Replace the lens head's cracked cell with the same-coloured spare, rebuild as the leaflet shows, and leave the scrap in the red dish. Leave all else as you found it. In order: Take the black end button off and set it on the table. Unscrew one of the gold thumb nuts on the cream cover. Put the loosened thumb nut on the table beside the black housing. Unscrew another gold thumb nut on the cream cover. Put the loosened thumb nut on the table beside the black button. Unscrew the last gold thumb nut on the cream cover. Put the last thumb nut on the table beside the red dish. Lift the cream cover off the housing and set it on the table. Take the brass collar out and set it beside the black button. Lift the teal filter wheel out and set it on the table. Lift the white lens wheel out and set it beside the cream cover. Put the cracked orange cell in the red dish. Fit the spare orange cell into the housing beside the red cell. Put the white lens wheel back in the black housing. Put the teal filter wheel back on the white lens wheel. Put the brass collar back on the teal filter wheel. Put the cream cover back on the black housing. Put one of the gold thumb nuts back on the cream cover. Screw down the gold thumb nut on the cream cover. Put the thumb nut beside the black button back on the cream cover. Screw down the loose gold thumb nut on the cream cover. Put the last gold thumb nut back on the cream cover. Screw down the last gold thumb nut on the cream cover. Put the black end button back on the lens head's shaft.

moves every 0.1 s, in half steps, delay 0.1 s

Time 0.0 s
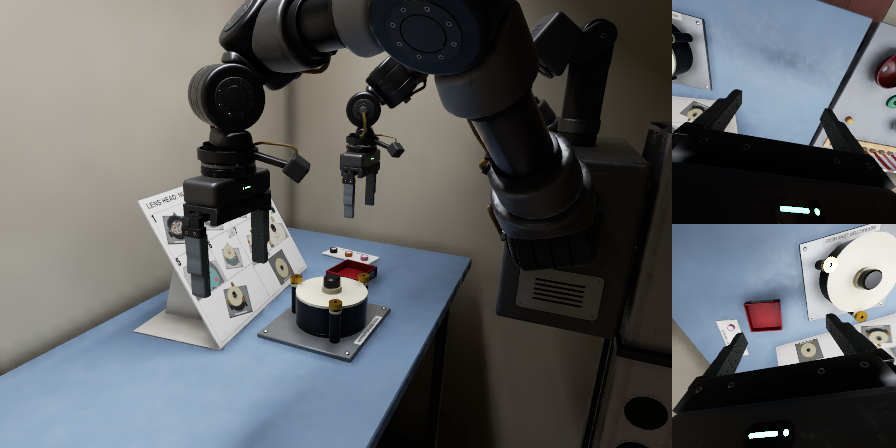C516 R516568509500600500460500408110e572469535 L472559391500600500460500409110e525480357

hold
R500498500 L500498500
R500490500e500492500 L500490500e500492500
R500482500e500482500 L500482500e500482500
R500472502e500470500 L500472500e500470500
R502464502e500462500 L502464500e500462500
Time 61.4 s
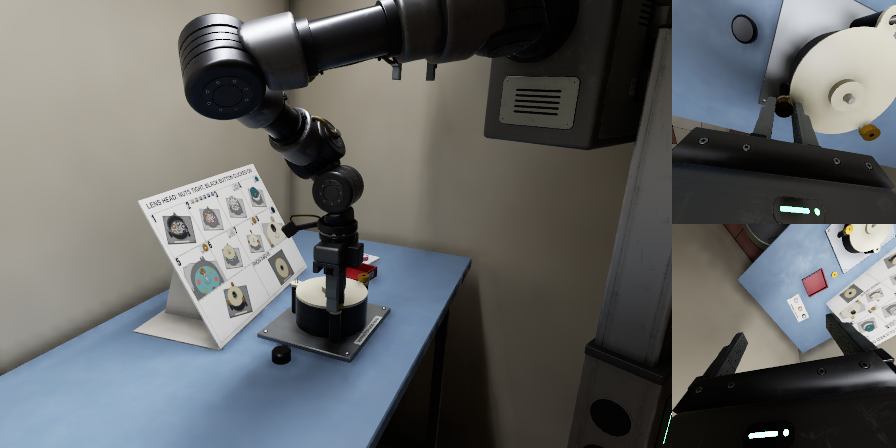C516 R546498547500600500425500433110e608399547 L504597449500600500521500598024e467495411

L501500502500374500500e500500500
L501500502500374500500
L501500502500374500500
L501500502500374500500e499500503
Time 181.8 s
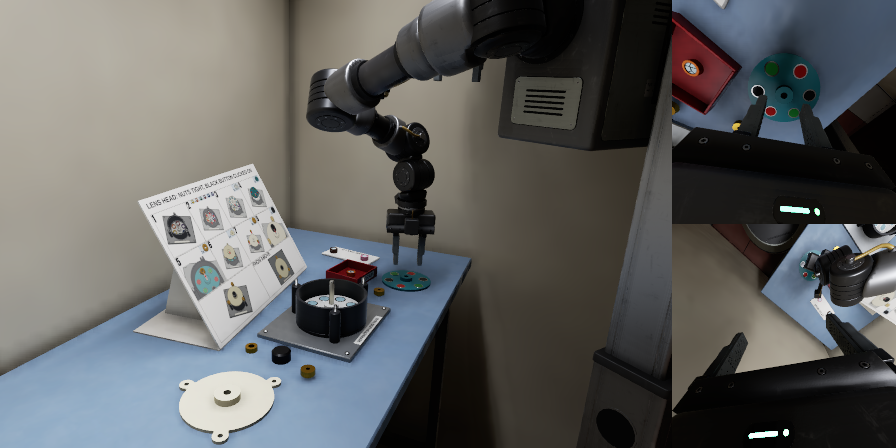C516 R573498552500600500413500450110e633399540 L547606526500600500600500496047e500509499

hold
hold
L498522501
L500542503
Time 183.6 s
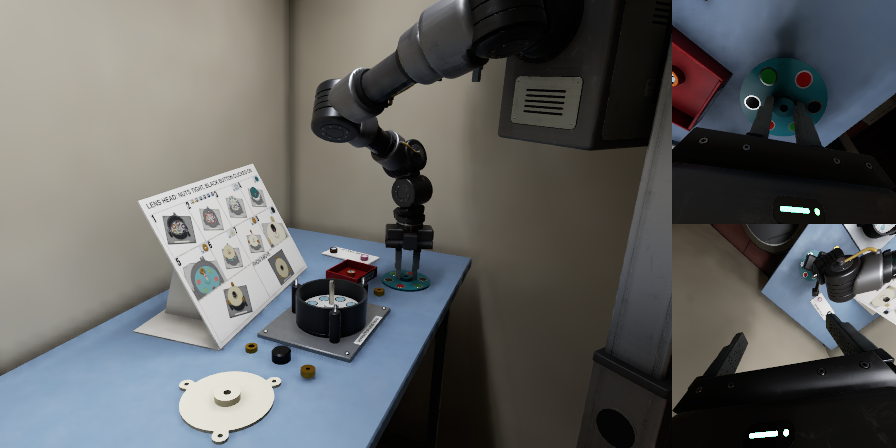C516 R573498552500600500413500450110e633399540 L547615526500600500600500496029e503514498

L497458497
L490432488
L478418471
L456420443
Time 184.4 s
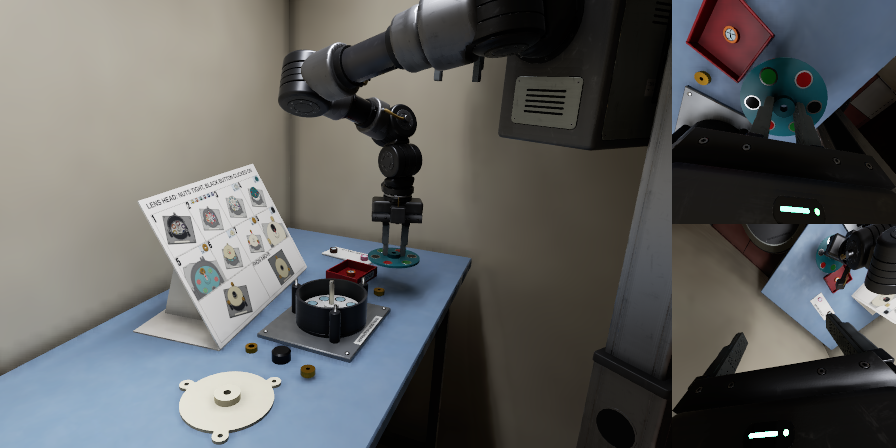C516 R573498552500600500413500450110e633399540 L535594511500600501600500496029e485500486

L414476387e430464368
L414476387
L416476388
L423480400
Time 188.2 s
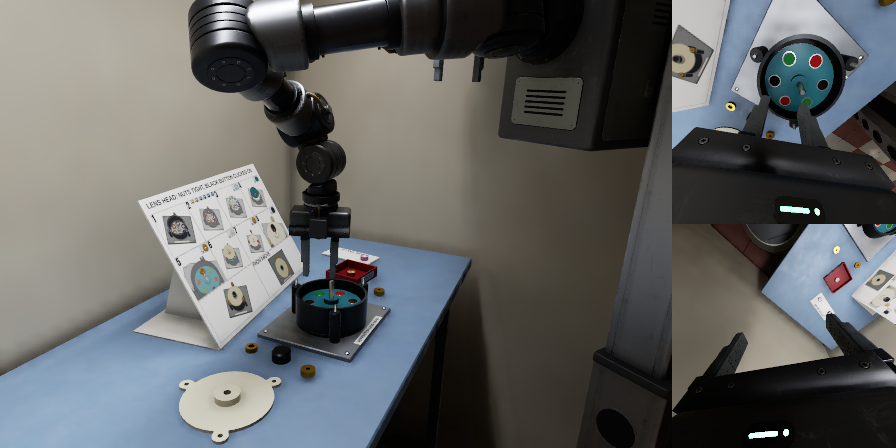C516 R573498552500600500413500450110e633399540 L494589463499600500600501496038e466488421

L401548427
L402548428
L412548436
L426548447
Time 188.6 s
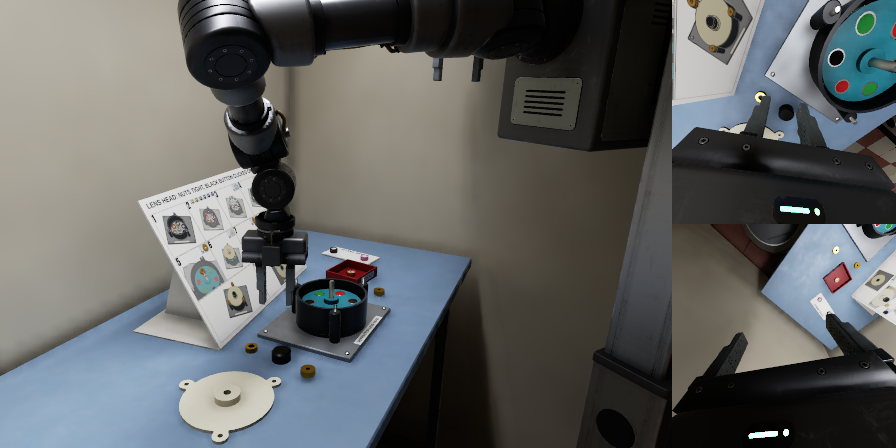C516 R572498552500600500413500450110e633399540 L475598449500600500600500496038e469486406

L454544468e500506503
L480536486e498510513
L495522497e498506510
L502508499500500500500e500504503
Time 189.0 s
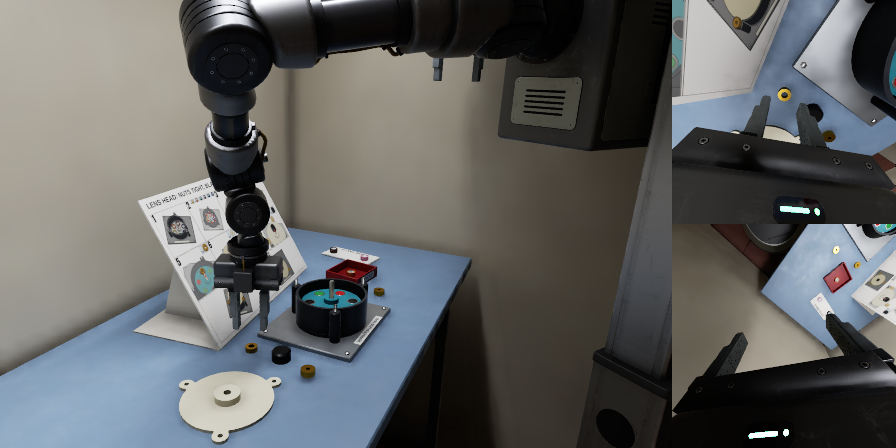C516 R572498552500600500413500450110e633399540 L466607443500600500600500496038e470487405

Le500500500
hold
hold
L500500500
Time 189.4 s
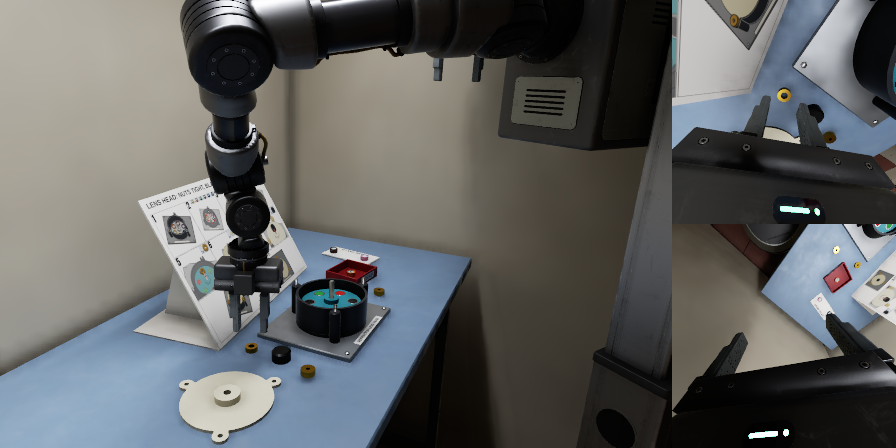C516 R573498552500600500413500450110e633399540 L467607443500600500600500496038e470488406

hold
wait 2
L500520500
L500542500
L501550502
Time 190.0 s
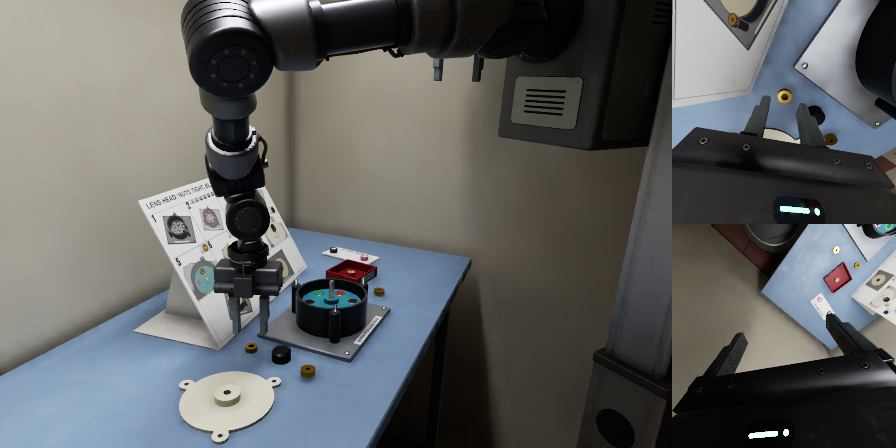C516 R573498552500600500413500450110e633399540 L467611443500600500600500496038e469490408

L500540503
L498522501
L500508500
hold
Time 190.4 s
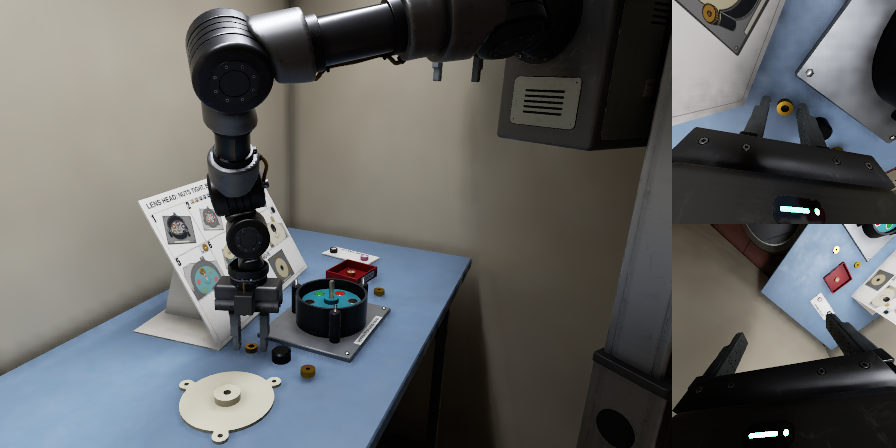C516 R572498552500600500413500450110e633399540 L466617443500600500600500496038e469493411

hold
L502498499500500500462
L500500500
hold
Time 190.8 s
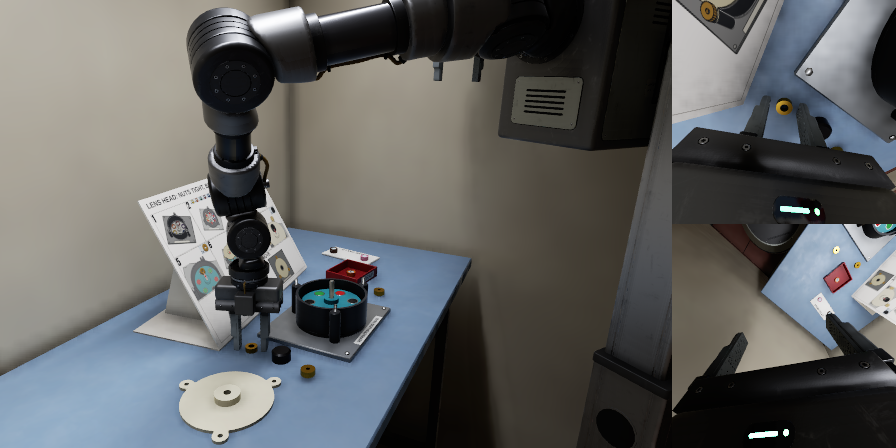C516 R573498552500600500413500450110e633399540 L467616443500600500600500496035e469493411

hold
hold
hold
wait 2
L503480500
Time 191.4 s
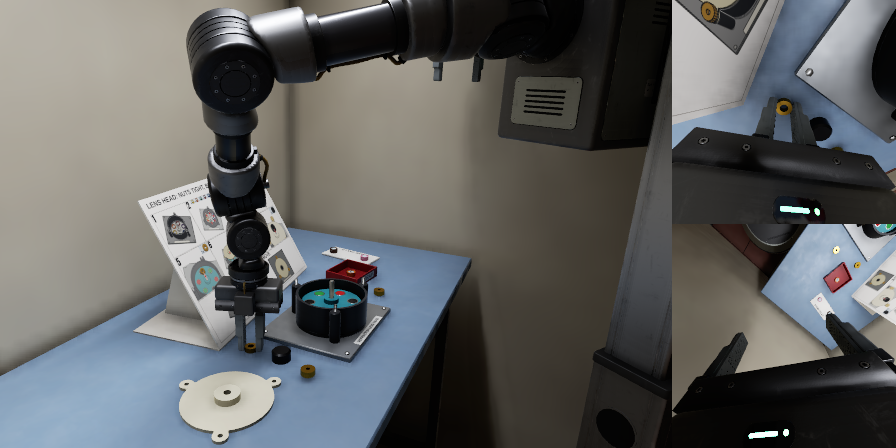C516 R573498552500600500413500450110e633399540 L466616443500600500600500496021e469493411

L505458503
L520434514
L540424529
L570426551
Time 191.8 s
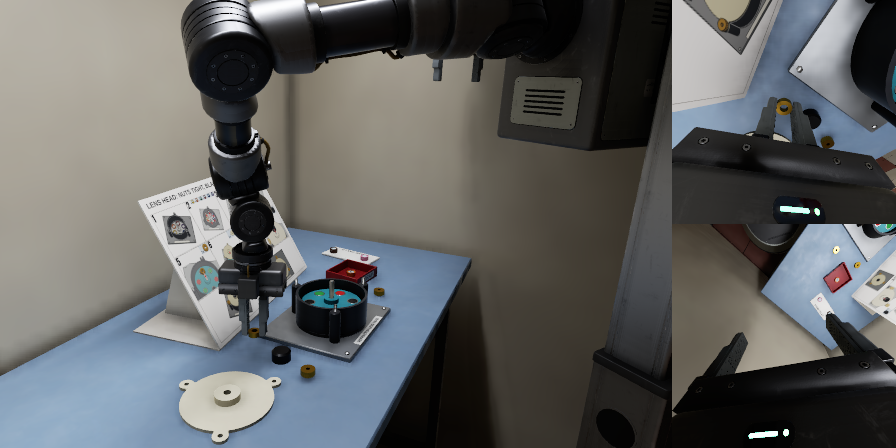C516 R572498552500600500413500450110e633399540 L469607445500600500600500496021e469489407

L594436567e489490533
L607444580e483500567
L606448578
L595456569
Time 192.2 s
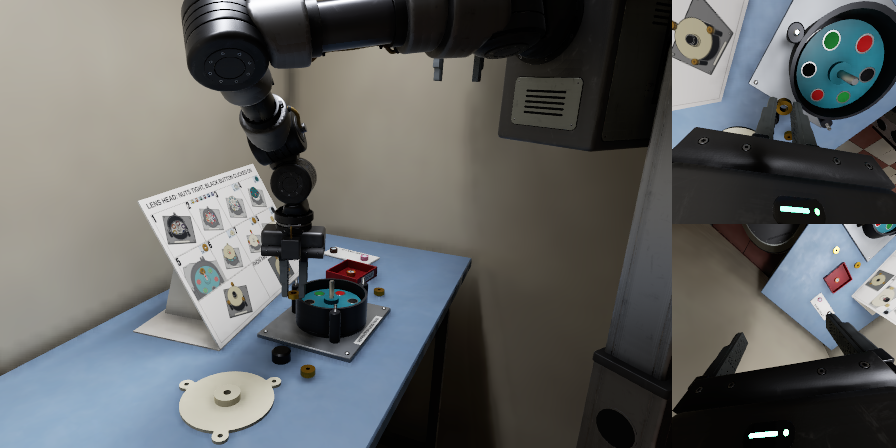C516 R573498552500600500413500450110e633399540 L487594458499600500600501496021e468487412

L578466555
L554492538
L531514521
L512526508
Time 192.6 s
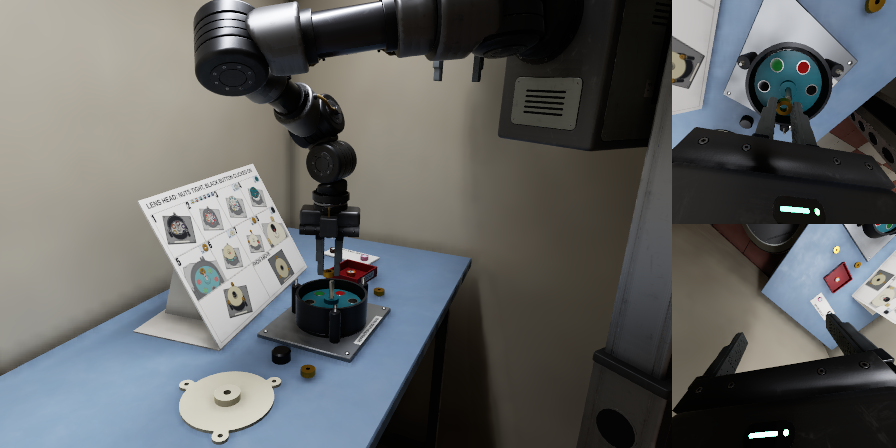C516 R573498552500600500413500450110e633399540 L501590468499600500600501496021e466489428

L504524502
L500516500
hold
hold
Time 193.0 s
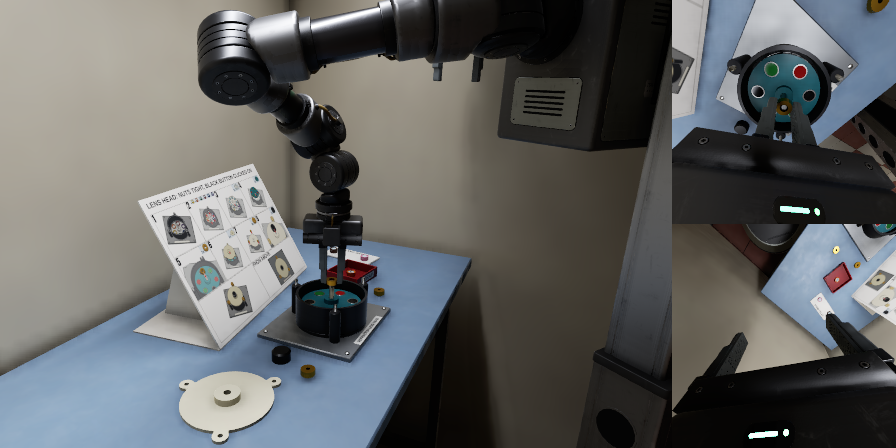C516 R572498552500600500413500450110e633399540 L502594469500600500600500496021e466492431

hold
L500516500
L500534500
L500538500
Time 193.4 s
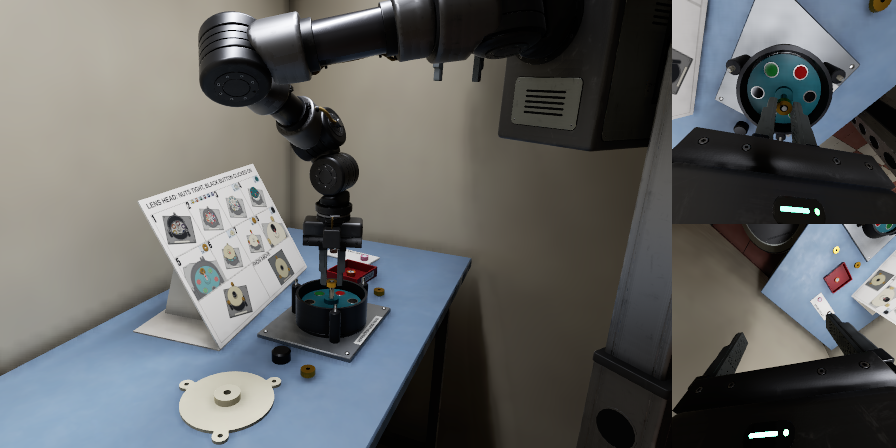C516 R573498552500600500413500450110e633399540 L502596469500600500600500496021e466493431

L500530500
L501518502
hold
L500500500
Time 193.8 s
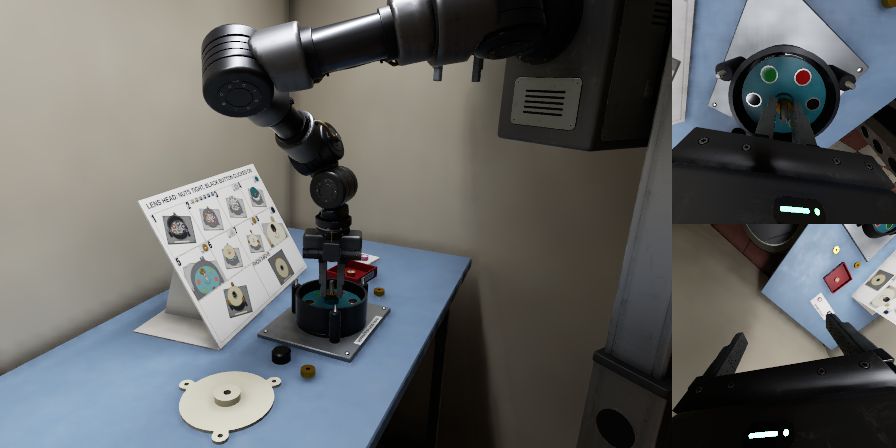C516 R573498552500600500413500450110e633399540 L502601469500600500600500496021e467496432

hold
hold
L500500500500500500512
hold
hold
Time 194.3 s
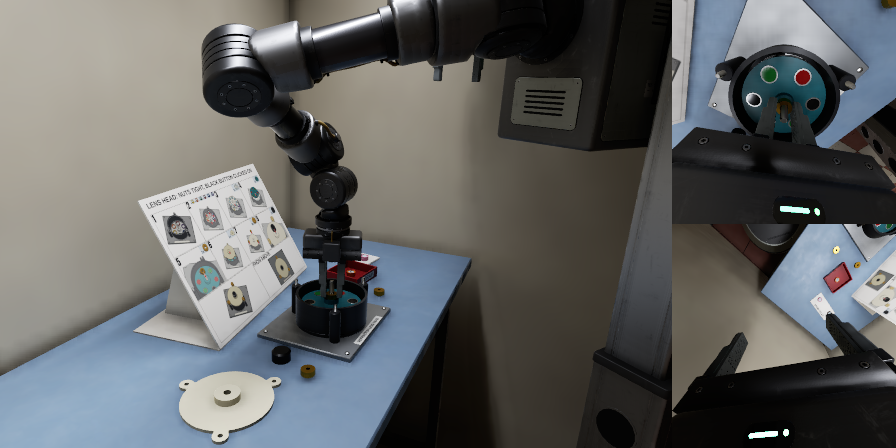C516 R573498552500600500413500450110e633399540 L502601469500600500600500496030e467496432

hold
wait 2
L500480500
L498460494
L486452478
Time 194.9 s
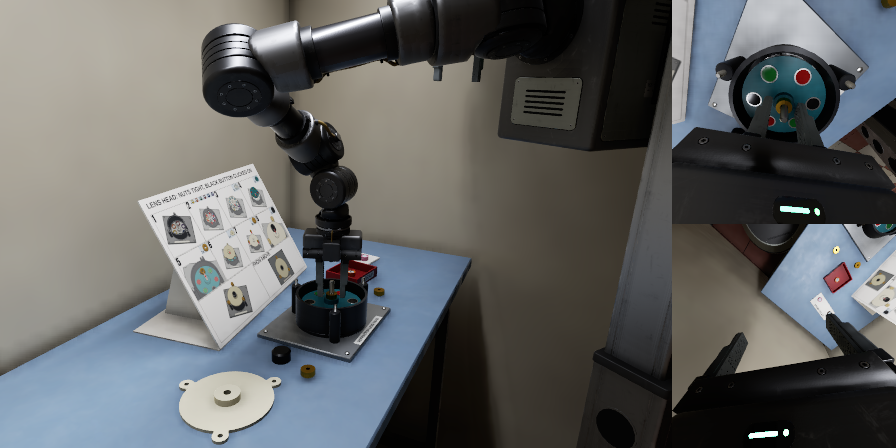C516 R572498552500600500413500450110e633399540 L502599469500600500600500496033e467494431

L473460452500500500526
L453478419
L438496396
L428506381
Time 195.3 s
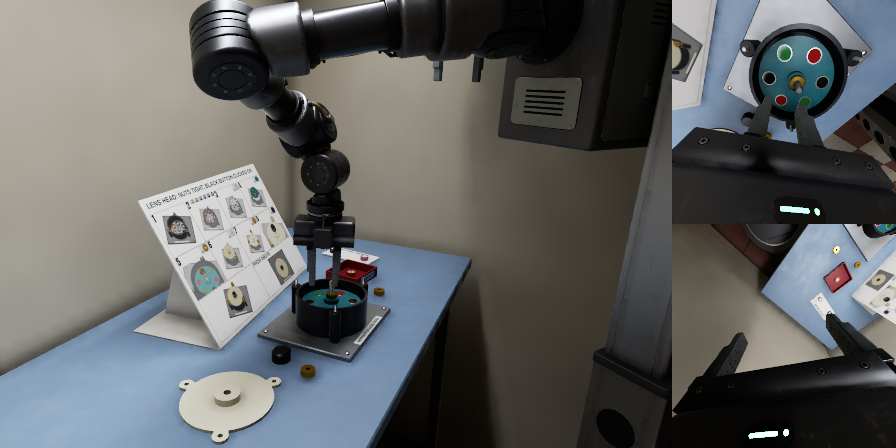C516 R573498553500600500413500450110e633399540 L495592458500600500600500496045e468487411

L425508377
L425506377
L426506379
L426506379
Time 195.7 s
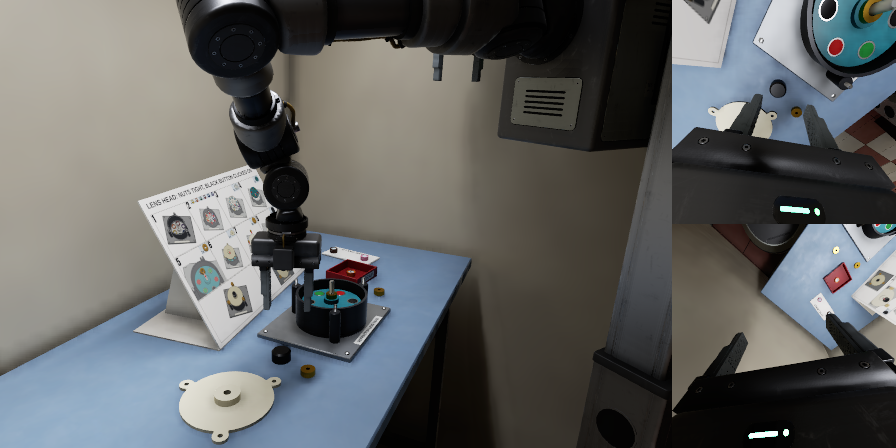C516 R572498552500600500413500450110e633399540 L482594436500600500600500496059e474481392

Re498500501 L428510381e536474438
L437528398e521492469
L454548424
L472552455
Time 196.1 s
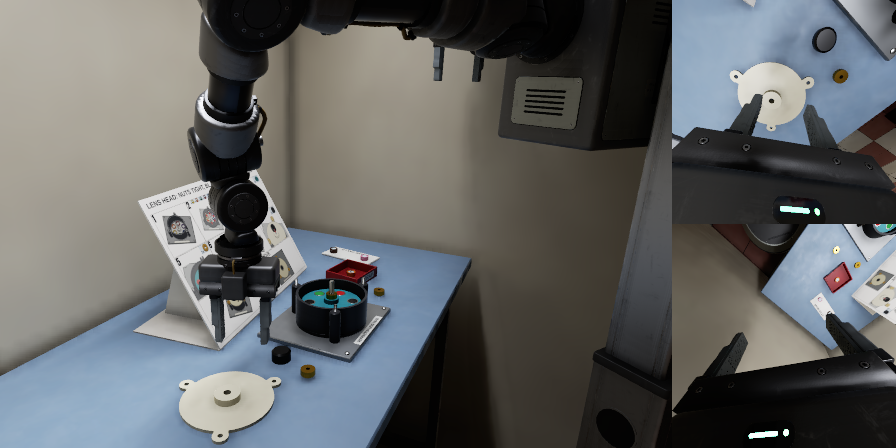C516 R573498552500600500413500450110e633399540 L468597413500600500600500496059e481476380

L487544482
L497526497
hold
hold
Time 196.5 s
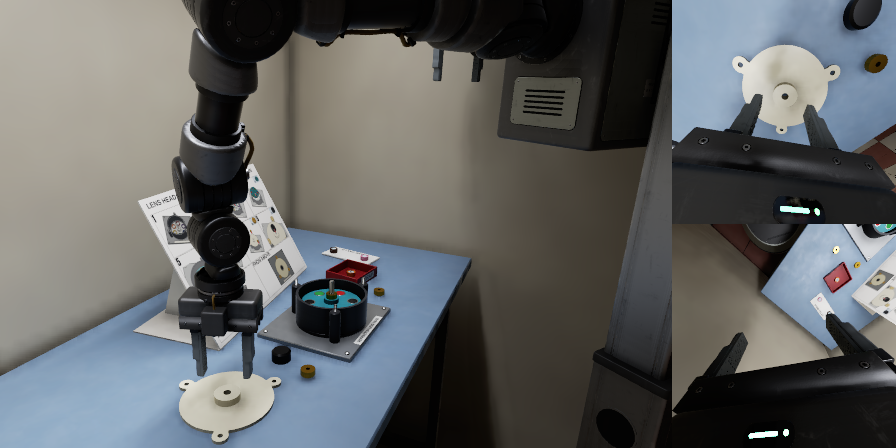C516 R572498552500600500413500450110e633399540 L464606407500600500600500496059e478479385

hold
hold
hold
hold
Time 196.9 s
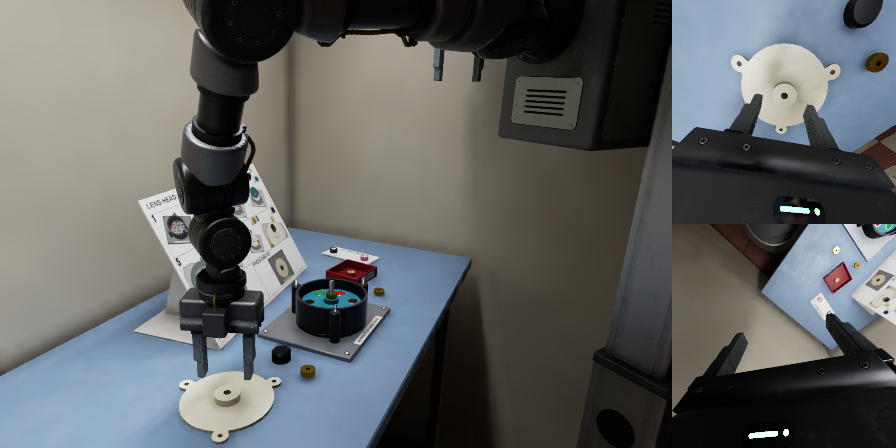C516 R573498552500600500413500450110e633399540 L464606407500600500600500496059e478479385

hold
hold
L501520502
L501542502
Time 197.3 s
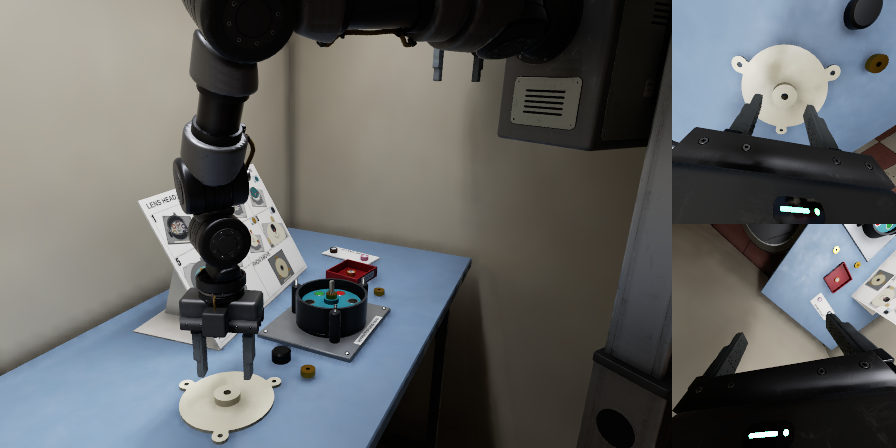C516 R573498552500600500413500450110e633399540 L464606407500600500600500496059e478479385

L501550502
L500542500
L498524501
L500508500
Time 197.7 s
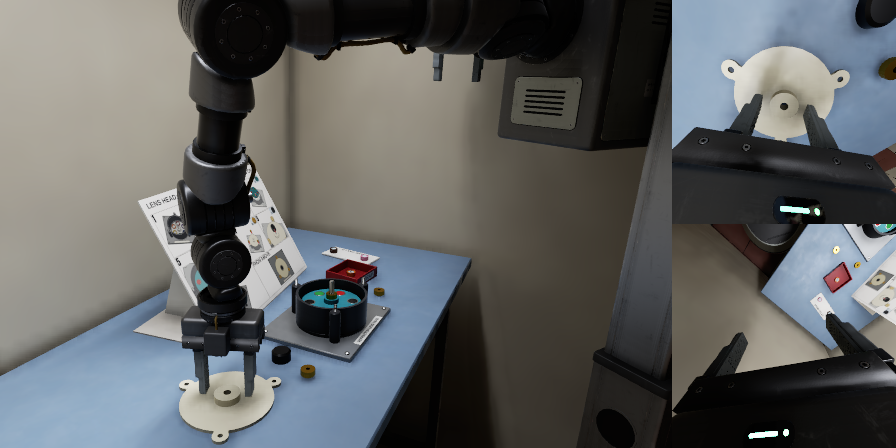C516 R572498552500600500413500450110e633399540 L464615407500600500600500496059e474485393

hold
hold
L500498500500500500460
L500500500500500500460
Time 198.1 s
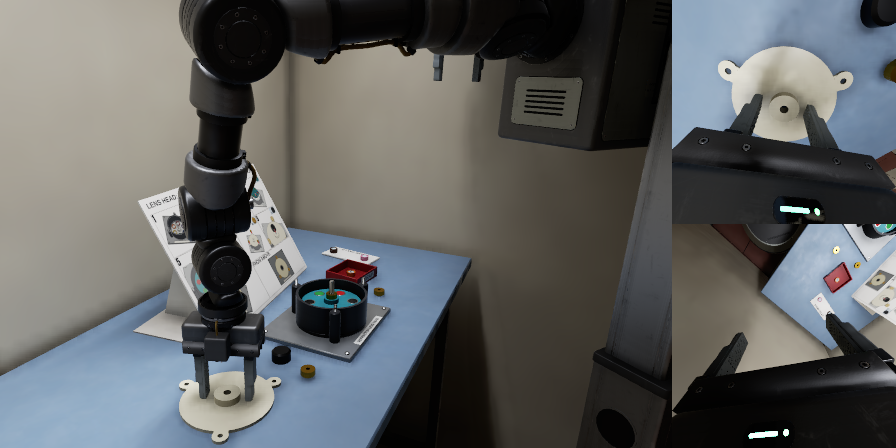C516 R573498552500600500413500450110e633399540 L464615407500600500600500496059e474485393

L500500500500500500460
L501500502500500500460
hold
hold
hold
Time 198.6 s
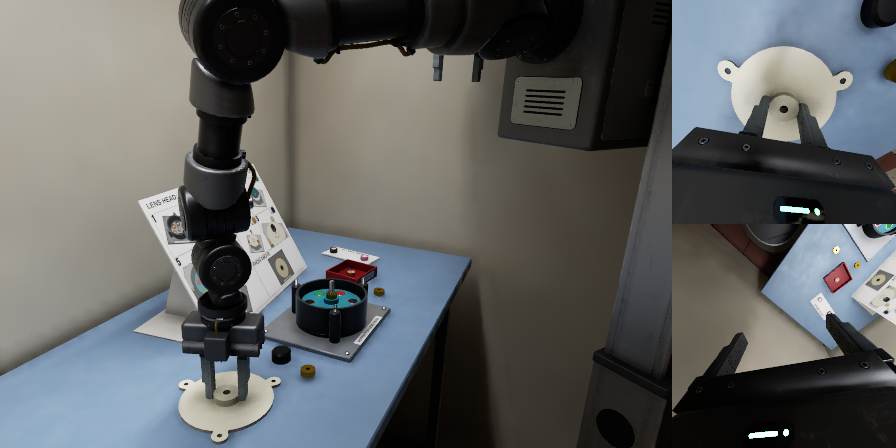C516 R573498552500600500413500450110e633399540 L464615408500600500600500496039e474485393

L500500500
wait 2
L502480499
L503458503
L508430512
L519414529
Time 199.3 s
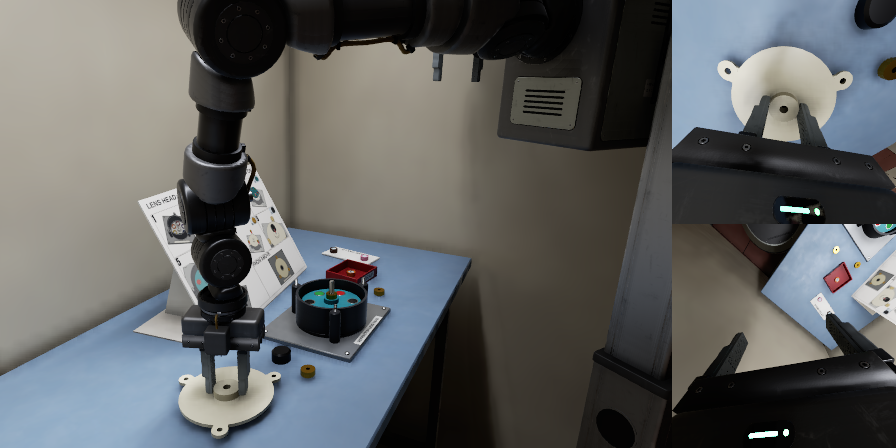C516 R572498552500600500413500450110e633399540 L464611408500600500600500496039e476482390

L537414556
L553430584
L565452608
L572470619
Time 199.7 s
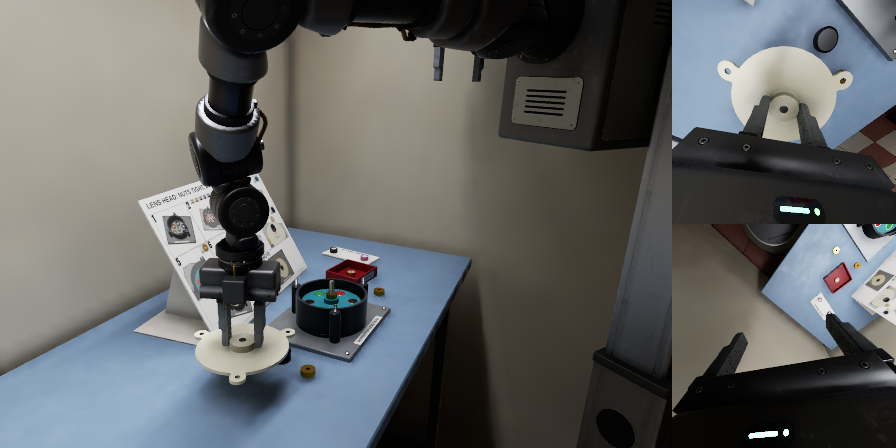C516 R573498552500600500413500450110e633399540 L472594420499600500600501496039e479477383

L576478627
L575480625
L576480624
L577480621
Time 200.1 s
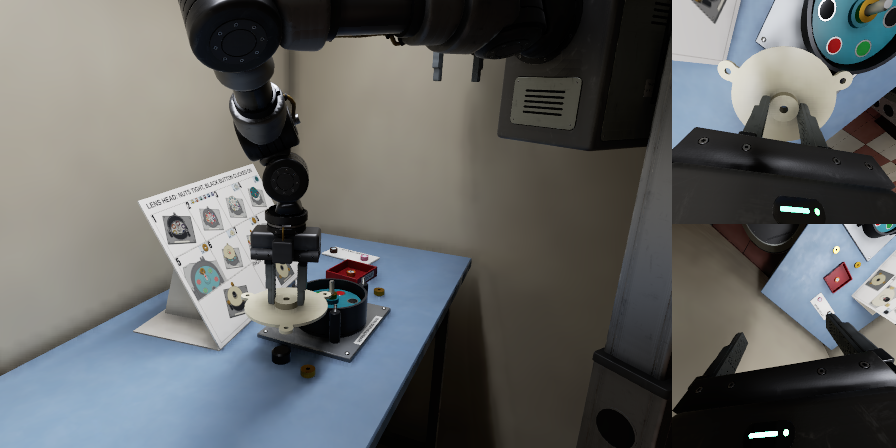C516 R572498552500600500413500450110e633399540 L485590442500600500600500496039e473482395

L570482614
L559488597
L541506567
L524522537
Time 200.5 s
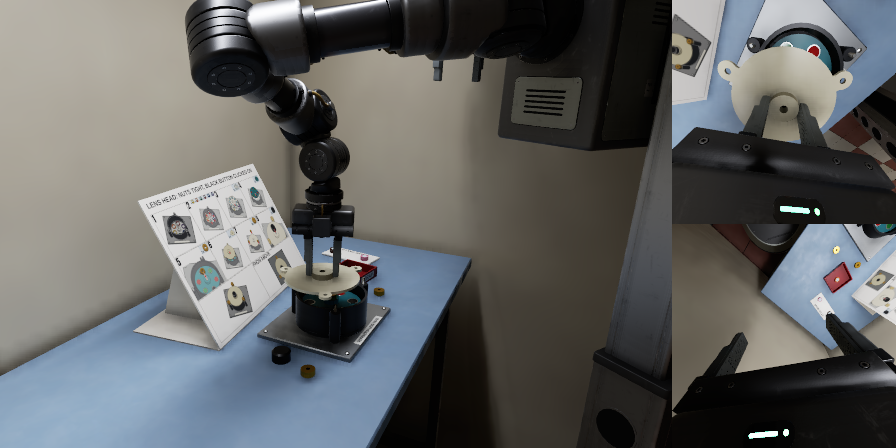C516 R573498552500600500413500450110e633399540 L499587464500600500600500496039e467490421

L510528512
L504524502
L500514497
hold
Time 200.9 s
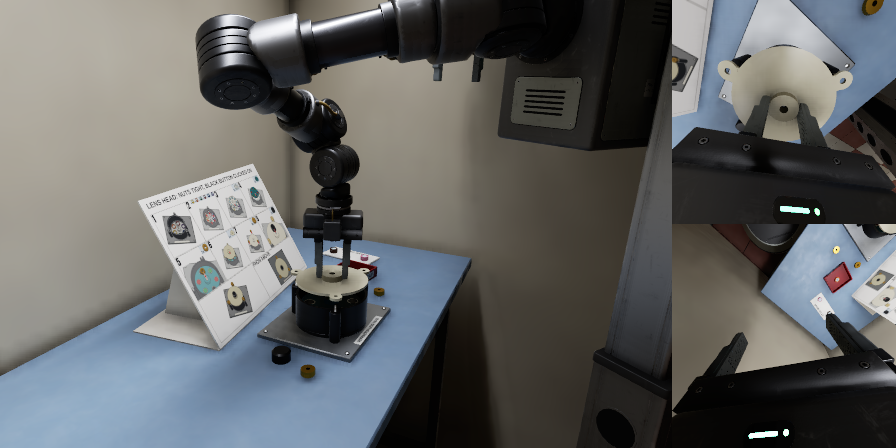C516 R572498552500600500413500450110e633399540 L502592469500600500600500496039e467494428

hold
hold
hold
hold
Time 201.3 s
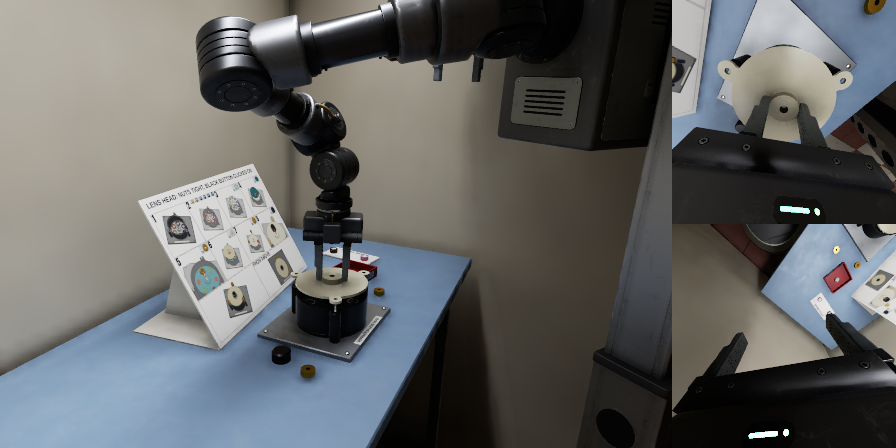C516 R573498552500600500413500450110e633399540 L502592469500600500600500496039e467494428

L500510500
L500520500
L500524500
L501520502
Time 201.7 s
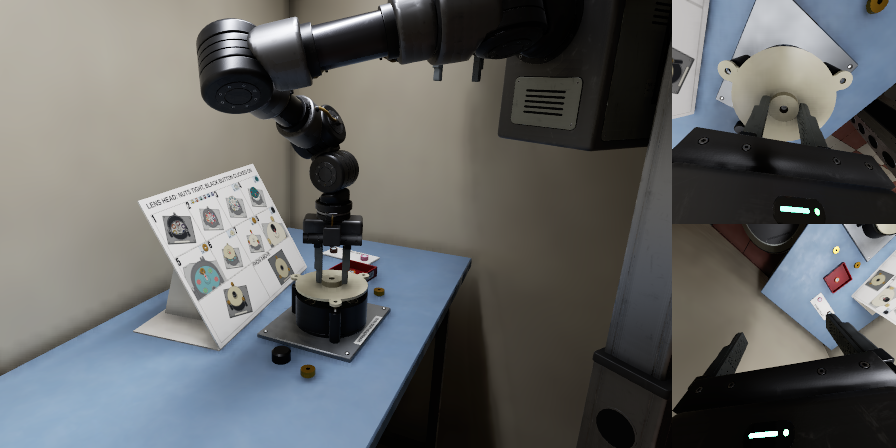C516 R573498552500600500413500450110e633399540 L502594469500600500600500496039e467495428

L500512500
L502504499
hold
hold
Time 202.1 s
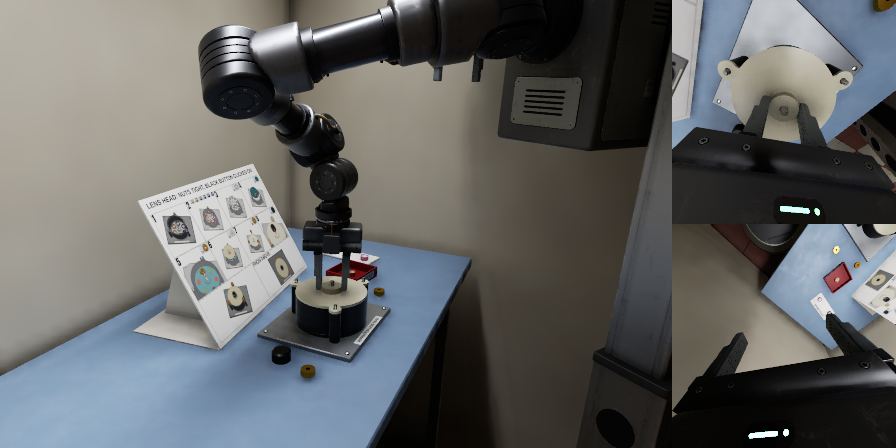C516 R572498552500600500413500450110e633399540 L502597469500600500600500496039e467497429

hold
L500500500500500500512
hold
L500500500
hold
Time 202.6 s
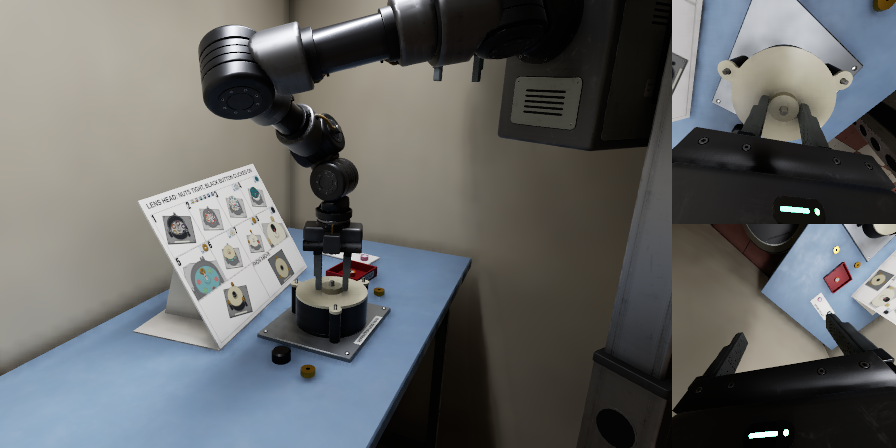C516 R573498552500600500413500450110e633399540 L502597469500600500600500496049e467497429

hold
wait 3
L500480500
L501464504500492500500
L500464518500464500500
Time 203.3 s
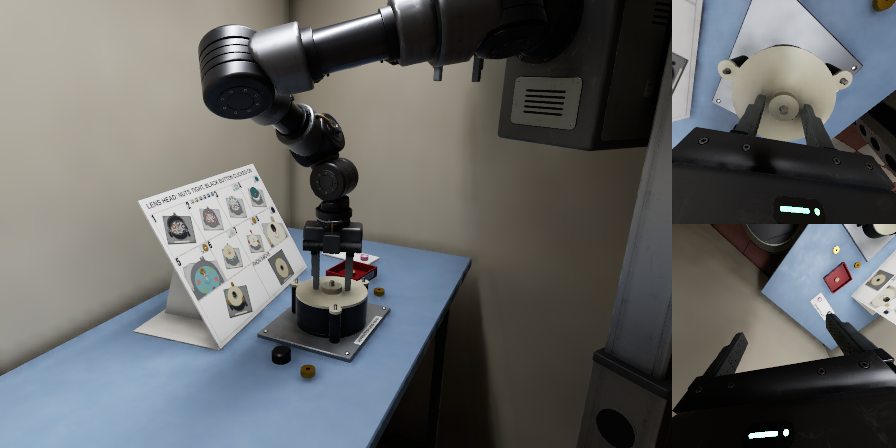C516 R572498552500600500413500450110e633399540 L502595469500600500600500497051e467495428

L499478535500430500489
L496494551500402500500
L494506558500384500500e503508553
L494512560500378500500e505512556
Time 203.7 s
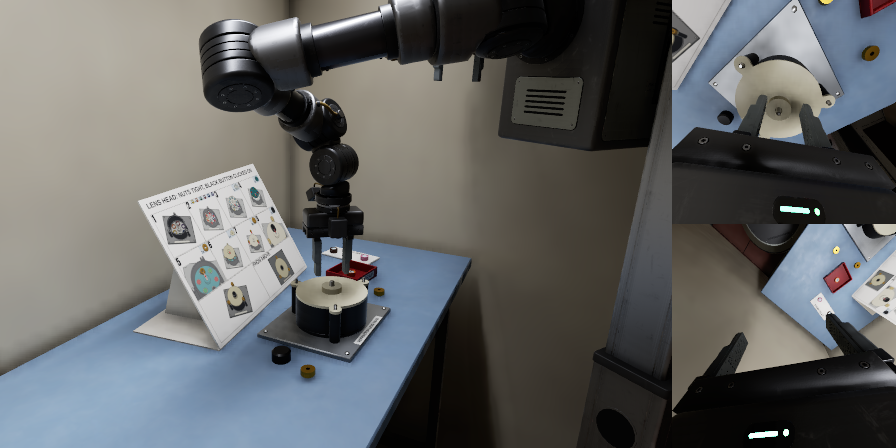C516 R573498552500600500413500450110e633399540 L502591477500600500588500547040e467496436

L495512562500376500500e507514554
L496512561500374500500e510518552
L495512559500376500500e512520548
L495512562500374500500e512518548
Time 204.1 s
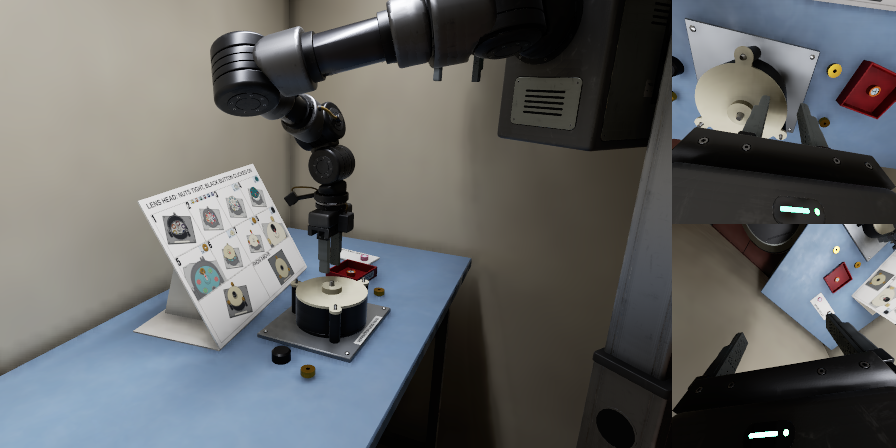C516 R573498552500600500413500450110e633399540 L500594489500600500522500598040e469499446

L495514562500376500500e513516549
L494514560500376500500e516520547
L495516559501378502500e518524543
L497528555501384502500
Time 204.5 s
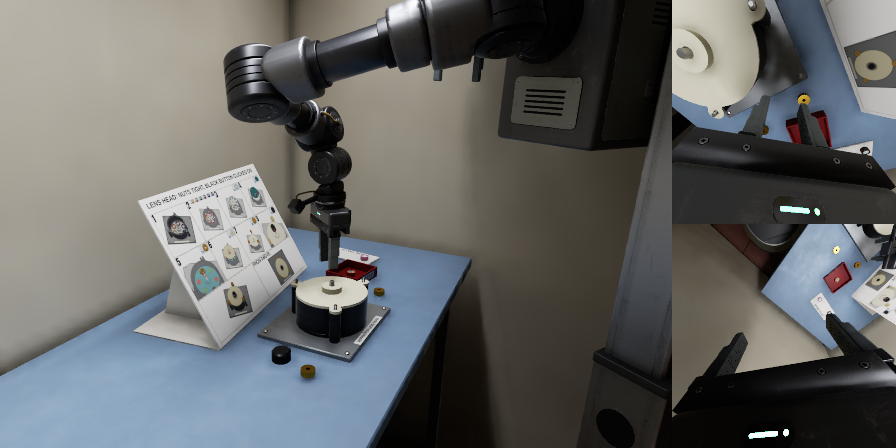C516 R573498552500600500413500450110e633399540 L499597500500600500449500586040e471502453

L497540549500400500500
L497544531500432500500
L499540517501464502500
L498524504
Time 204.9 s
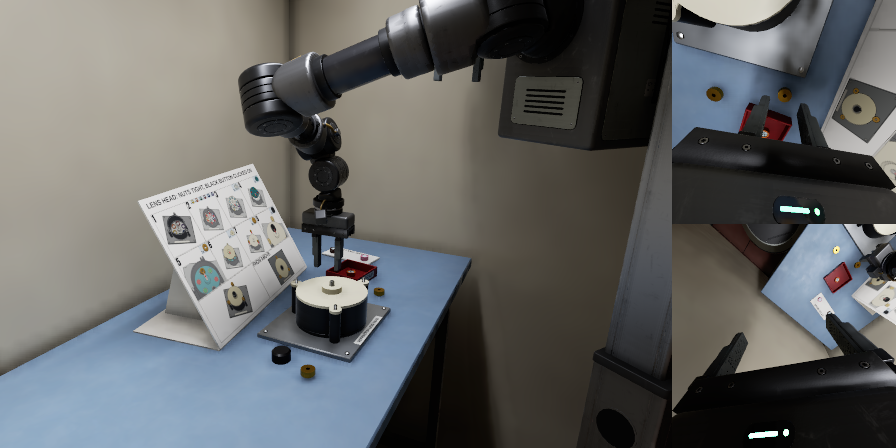C516 R573498552500600500413500450110e633399540 L499605510500600499405500531040e476510461

hold
L500500500
hold
hold
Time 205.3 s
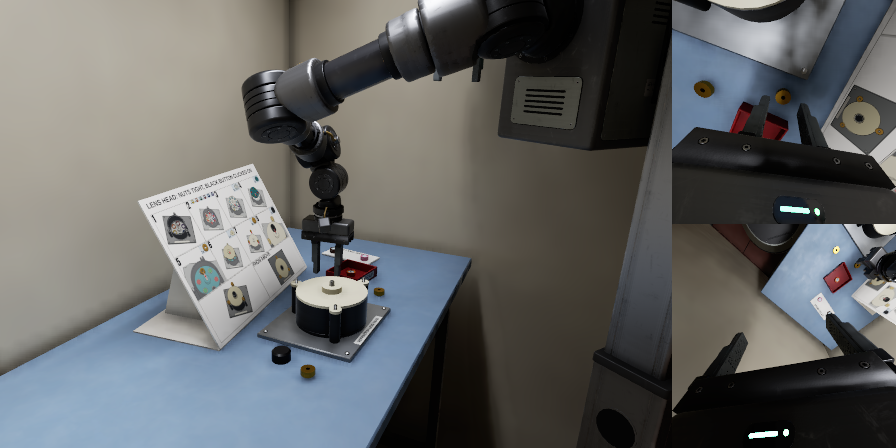C516 R573498552500600500413500450110e633399540 L498607510500600500404500529040e476511461

hold
L503520500
L503542500
L502548499
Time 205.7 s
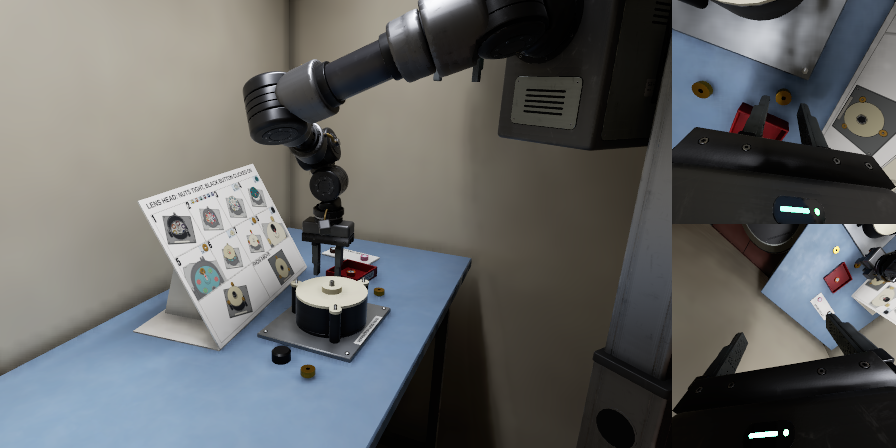C516 R573498552500600500413500450110e633399540 L499611510500600500404500529040e477513461

L500540500
L500524500500500500500
L500510500
hold
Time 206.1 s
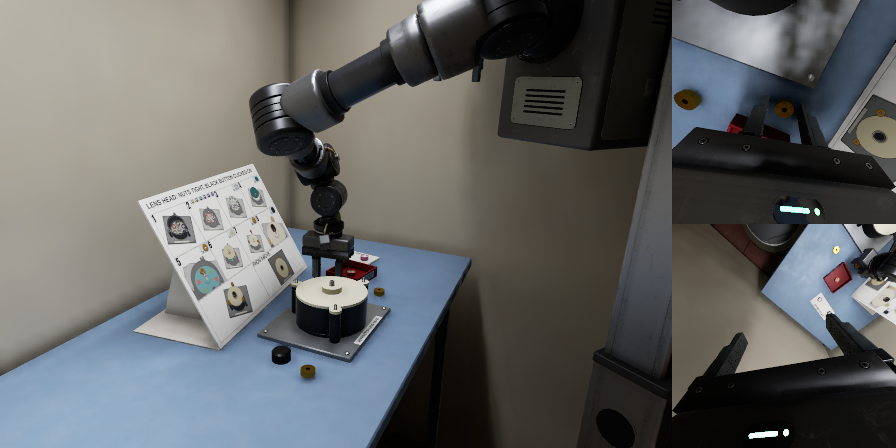C516 R573498552500600500413500450110e633399540 L499616510500600500404500529040e479516462

hold
L500498500500500500460
hold
hold
hold
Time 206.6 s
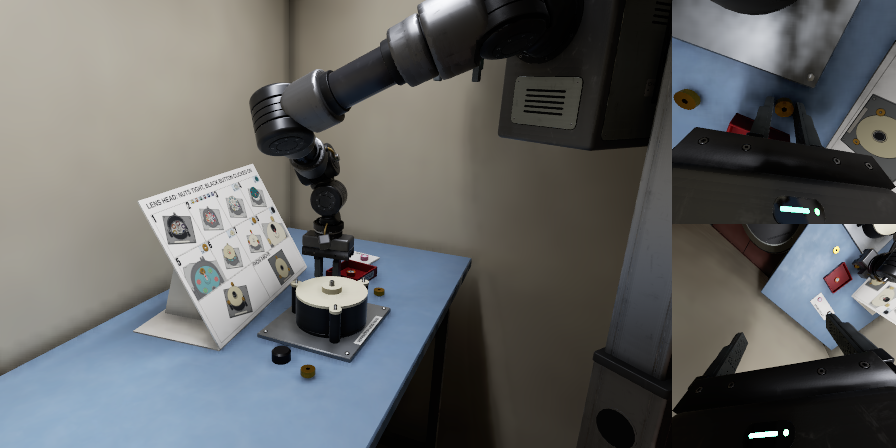C516 R573498552500600500413500450110e633399540 L499616510500600500404500529024e479516462

hold
hold
L500482497500498500500
L498462491500490500500
L485446470500466500500
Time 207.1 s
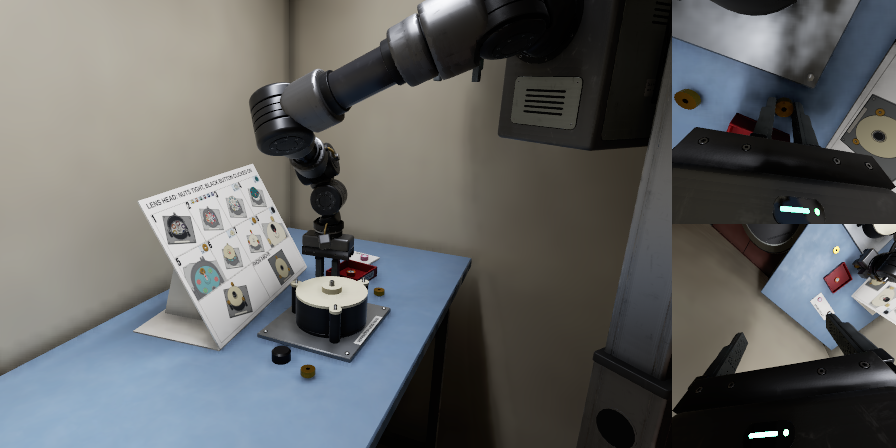C516 R573498552500600500413500450110e633399540 L499615510500600500404500529024e479515461

L476440444500438500500e467464439
L463434416500408500500e461456410
L457430400500388500500e463452392
L453430393499382498500e470450384
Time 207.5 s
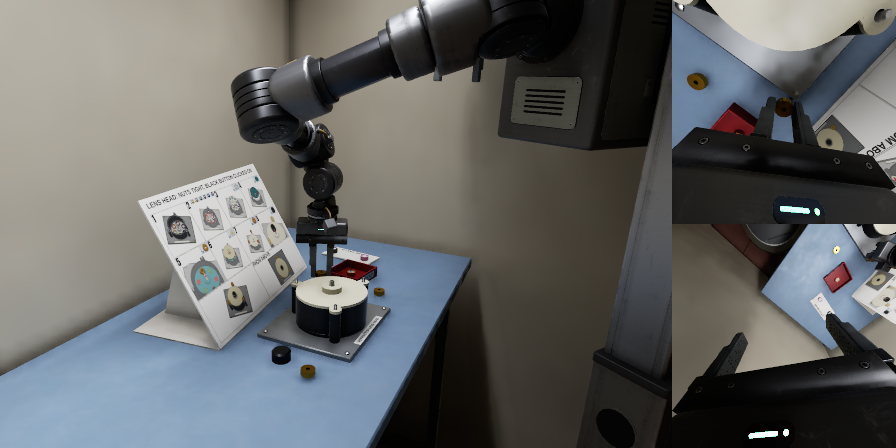C516 R573498552500600500413500450110e633399540 L494603500499600500401499490024e472508450

L457436400500388497500e481450391
L465460422500410500500e489462413
L478488446500436500500
L488512471500464500500
